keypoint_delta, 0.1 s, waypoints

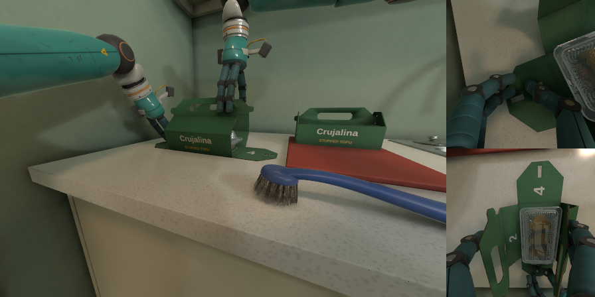R 33 -15 412, 2 100 6, -40 6 -91, 117, tips 0 -59 146, 12 75 146, -12 75 147. L -167 80 469, 24 81 53, 69 24 -69, 13, tips 0 15 145, 12 -15 146, -12 -15 146. Base. Head -31 14. Camera 102, 0 25 97, 100 0 0

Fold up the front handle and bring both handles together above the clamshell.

R492502483503491508506506519t500501501i500492502m500494501 L500512501509506488490500507t500513503i500500500m500500500 B500500500 E501500
